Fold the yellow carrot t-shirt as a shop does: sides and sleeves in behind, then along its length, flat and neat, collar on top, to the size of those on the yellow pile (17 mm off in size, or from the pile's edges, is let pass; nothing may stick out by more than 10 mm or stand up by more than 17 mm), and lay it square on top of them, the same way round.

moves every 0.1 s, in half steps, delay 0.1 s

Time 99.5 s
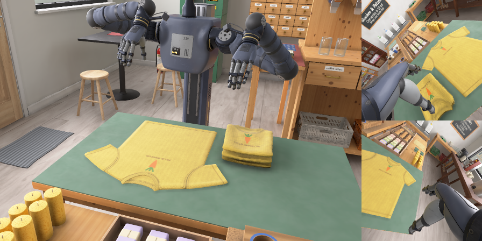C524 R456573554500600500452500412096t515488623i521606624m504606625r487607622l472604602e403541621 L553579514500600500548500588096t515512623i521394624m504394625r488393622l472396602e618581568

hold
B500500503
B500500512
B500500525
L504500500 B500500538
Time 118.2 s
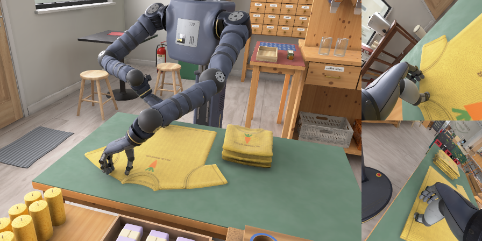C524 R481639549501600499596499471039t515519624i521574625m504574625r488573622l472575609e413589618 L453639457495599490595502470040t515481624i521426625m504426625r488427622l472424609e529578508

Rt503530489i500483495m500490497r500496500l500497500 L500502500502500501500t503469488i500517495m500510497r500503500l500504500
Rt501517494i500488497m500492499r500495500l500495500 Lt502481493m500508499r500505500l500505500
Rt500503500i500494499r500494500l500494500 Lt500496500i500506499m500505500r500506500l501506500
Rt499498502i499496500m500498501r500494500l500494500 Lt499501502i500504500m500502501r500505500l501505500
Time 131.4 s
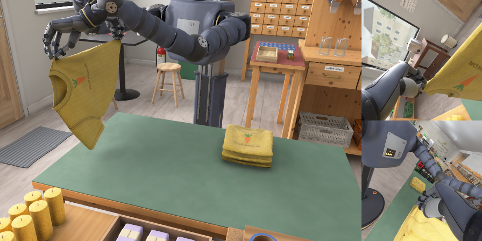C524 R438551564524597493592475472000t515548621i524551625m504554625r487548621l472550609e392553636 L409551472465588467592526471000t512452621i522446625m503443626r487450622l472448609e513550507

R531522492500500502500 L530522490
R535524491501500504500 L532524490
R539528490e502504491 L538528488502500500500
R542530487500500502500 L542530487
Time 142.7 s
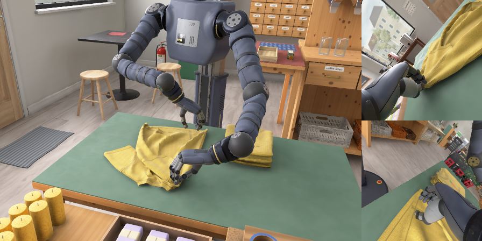C524 R515635533503600500600497504029t515526624i521570625m504571625r487571622l472573609e436585587 L502637443459591491589537473000t512453621i522447625m503443626r487450622l472448609e571590509

R500514498
R500512500500500500500
R498512500
R498512500
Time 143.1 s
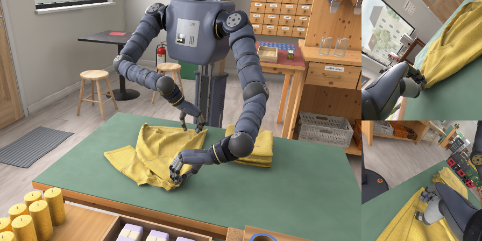C524 R515638532503600500600497505031t515524624i521570625m504571625r487571622l472573609e438586587 L502637443459591491589537473000t512453621i522447625m503443626r487450622l472448609e571590509

R500508500
R500506500
hold
hold
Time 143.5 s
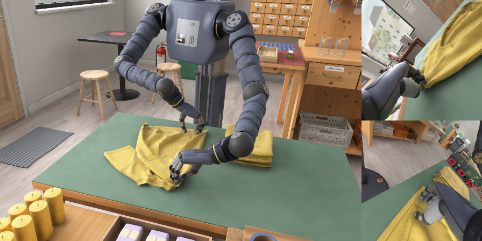C524 R515639532503600500600497505031t515524624i521570625m504571625r487571622l472573609e438587587 L502637443459591491589537473000t512453621i522447625m503443626r487450622l472448609e571590509

Rt500501500i500499500m500498500r500498500l500498500
Rt500508499i500497500r500494500l500494500
Rt501518496i500492499m500496499
Rt502523493i500488497m500494498r500496500l501496500
Rt502516495m500494499r500496500l501496500
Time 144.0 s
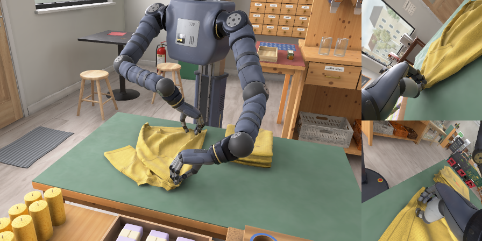C524 R515639532503600500600497505015t516536622i521564624m504567624r487566622l472568609e438587587 L502637443459591491589537473000t512453621i522447625m503443626r487450622l472448609e571590509

Rt501505499i500496499r500496500l500496500
Rt500499501m500498500r500496500l500496500
Rt499497502i500499501r500497500l500497500
Rt499498501m500498500r500497500l500497500
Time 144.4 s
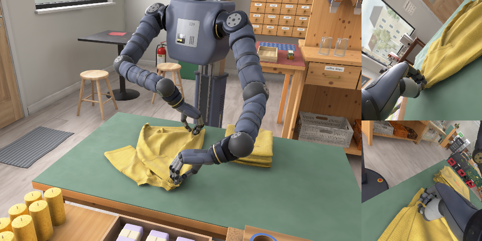C524 R515640532503600500600497505002t517544620i521559623m504562624r487562622l472564609e438587587 L502637443459591491589537473000t512453621i522447625m503443626r487450622l472448609e571590509

Rt500500501i500498500
Rt500503499i500497499m500497500r500498500l500498500
Rt500505499i500496499m500497500r500498500l500498500
Rt501507498i500495499m500497500
Rt501512495i499492497m500496499r500498500l500498500
Rt502515493i499489496m500495498r500498500l500498500
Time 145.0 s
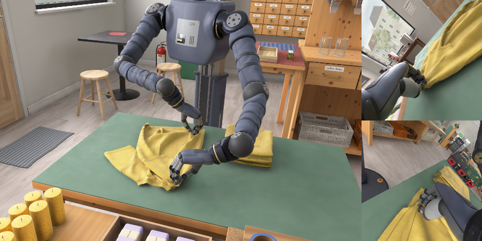C524 R515639532503600500600497505000t516544621i521558624m504558624r487557622l472559609e438587587 L502637443459591491589537473000t512453621i522447625m503443626r487450622l472448609e571590509

Rt502517492i499488496m500495498r500498500
Rt503520490i500486495m501494498
Rt503523488i500484494m501493498r500498500l500499500
Rt503524487i499483493l500498500
Rt503525487m500493497r500498500
Ri499482493m500492497l500498500
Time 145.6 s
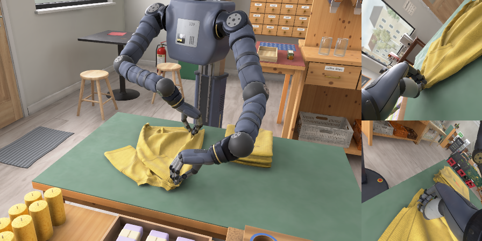C524 R515639532503600500600497505000t516545621i520557625m504556624r487554622l472556609e438587587 L502637443459591491589537473000t512453621i522447625m503443626r487450622l472448609e571590509

Rr500498500 Ll501501500
Rt504525486l500498500
Rt503525486i497481492m501492496r500498500
hold
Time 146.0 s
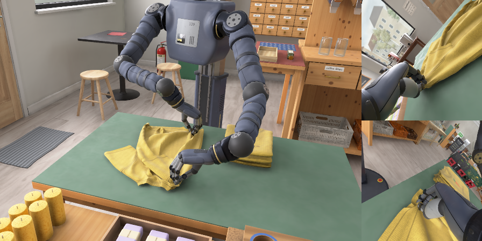C524 R515639532503600500600497505000t516547621i523556625m504555624r487552622l472554609e438587587 L502637443459591491589537473000t512453621i522447625m503443626r487450622l473449609e571590509

Rt504525486
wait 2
R502496500500502500500m500491496l501499500
R506488500500504500500
R509482502500508498500
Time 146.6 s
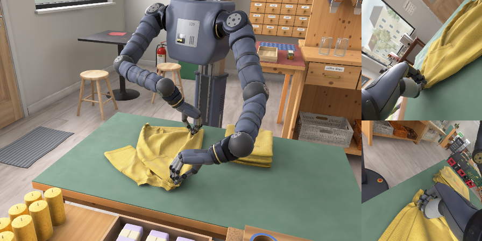C524 R515639532503600500600497504000t514547621i521557625m504555624r487551622l472553609e438587587 L502637443459591491589537473000t512453621i522447625m503443626r487450622l473449609e571590509

R511476503500510498500
R513472503500512498500
R515468502500514498500e491490496
R514470505501512498500e491490496
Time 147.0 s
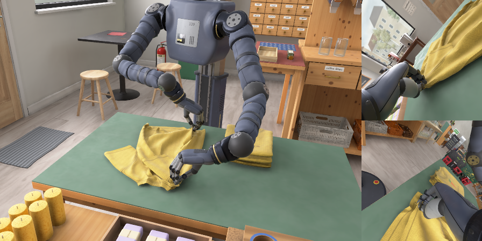C524 R517634533504600499600496497000t514547621i520557625m503555624r487551622l473552609e437587587 L502637443459591491589537473000t512453621i522447625m503443626r487450622l473449609e571590509

R511474503501510498500
R509480502500508498500
R507486502500506500500
R504492501500504500500
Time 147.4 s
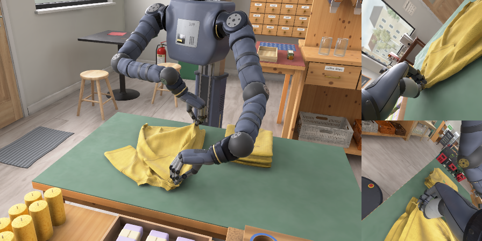C524 R520629533505600499599495489000t514547621i520557625m503555624r487551622l473552609e435585587 L502637443459591491589537473000t512453621i522447625m503443626r487450622l473449609e571590509

Ri499480491
hold
Rr500499500
Rt504523487i493487494m501490496l500499500
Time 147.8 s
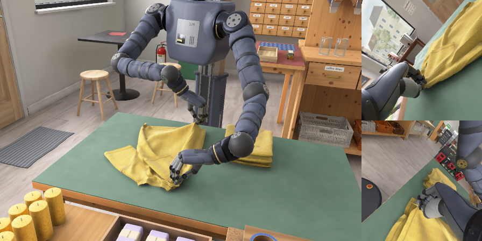C524 R520628533505600499599495487000t515548620i526553624m504555625r487551622l473552609e435585587 L502637443459591491589537473000t512453621i522447625m503443626r487450622l473449609e571590509

hold
Rm501489495
Ri494486493r500499500
R509492502500504500500t505522487e499490494 L500498500
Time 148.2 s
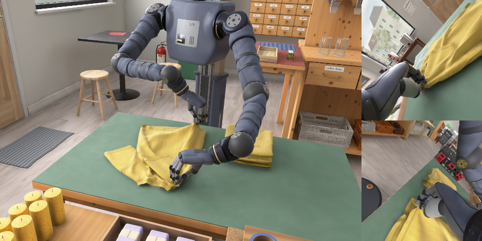C524 R520628533505600499599495487000t514551620i526552624m503556625r487550622l473552609e435585587 L502637443459591491589537473000t512453621i522447625m503443626r487450622l473449609e571590509

R526478506500510500500e499472482 L498496500
R537468507500514502500e502466475 L498494500500500498500
R535464508500514502500 L496492501
R526464506500516502500 L494490501500500498500
